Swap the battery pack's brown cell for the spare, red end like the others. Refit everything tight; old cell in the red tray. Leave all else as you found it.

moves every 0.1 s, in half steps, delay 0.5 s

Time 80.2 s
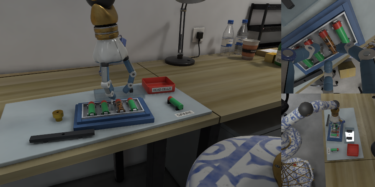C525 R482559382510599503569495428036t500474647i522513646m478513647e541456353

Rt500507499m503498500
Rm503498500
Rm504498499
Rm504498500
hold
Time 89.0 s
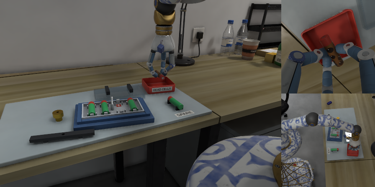C525 R520565436500600500424500565010t500491644i521512646m494501643e545472365

R498536498i475486485m520491485
R500530498
R500520500
R500510500
hold
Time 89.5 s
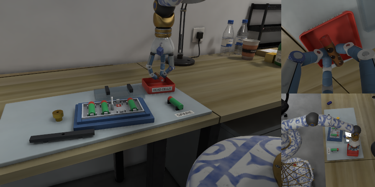C525 R519569436500600500424500565010t500491644i521511646m494501643e544474366

hold
hold
Rt500508496i487492494m511495493
Rt500499500i499500500m501500500
Ri501500500m499501500
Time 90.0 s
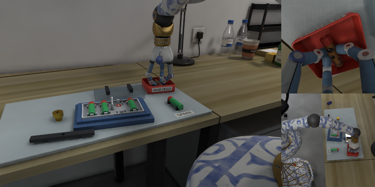C525 R519575436500600500424500565010t500491644i520512646m494501643e544476367

Rt500499500i501501500m499501500
Rt500499499i501500499m499501499
Rt500498500i501501500m498502500
Rt500487501i507504500m487509501
Rt500486502m486510502
Ri505502500m488509502
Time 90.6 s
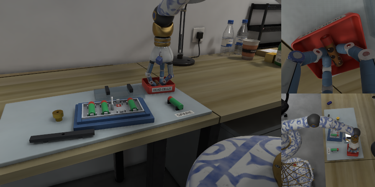C525 R519575436500600500424500565014t500489645i522514647m492502644e544476367

Ri500499500m494505502
R500490500i498498500
R500472500i496498500m497503501
R500458498500504500500t500499500i496498500m498502501
R501452494500510500500i496498500m499501500
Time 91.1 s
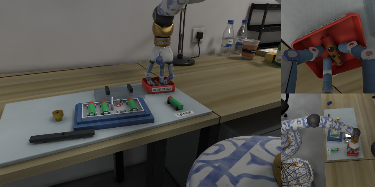C525 R519575436500600500424500565035t500477646i528517646m482509645e544476367

R504460486500530500500i497498500
R505470474500558500500
R508480465500582500500
R509488461500594502500
R509494461500598502500
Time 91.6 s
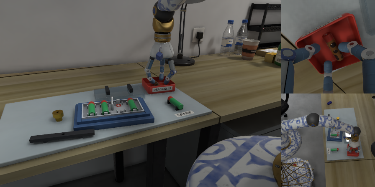C525 R519569435500600500425500567039t500474646i525515646m477514647e544472365

R511498461500600500500
R511498459500600500500
R509500459500600500500
R509500459500602500500
R509502459500600502500
